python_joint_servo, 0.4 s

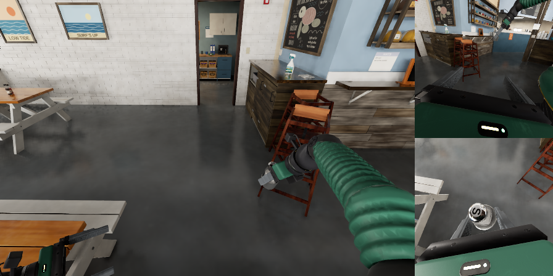R joints -4 14 -20 88 29 56 130, 594 -228 429, 48 21 -85, 41 -91 1, 57. L joints 73 27 17 121 58 89 23, 386 291 356, 51 -84 -19, -86 -49 -15, 110. Torso joints 643. Base. Head 0 31. Camera 121 1 894, 85 0 -52, 0 -100 0
right.servo_j([-0.071, 0.244, -0.344, 1.535, 0.504, 0.975, 2.266])
right.gripper.move(0.057)
left.servo_j([1.277, 0.472, 0.296, 2.114, 1.007, 1.556, 0.409])
left.gripper.move(0.110)
torso.move(0.643)
base.move(0.000, 0.000, 0.000)
head.move(-0.001, 0.549)

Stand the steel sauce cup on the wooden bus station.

right.servo_j([-0.070, 0.247, -0.344, 1.532, 0.505, 0.976, 2.267])
right.gripper.move(0.052)
left.servo_j([1.276, 0.474, 0.296, 2.112, 1.008, 1.555, 0.410])
base.move(0.093, 0.000, -0.003)
head.move(-0.003, 0.551)
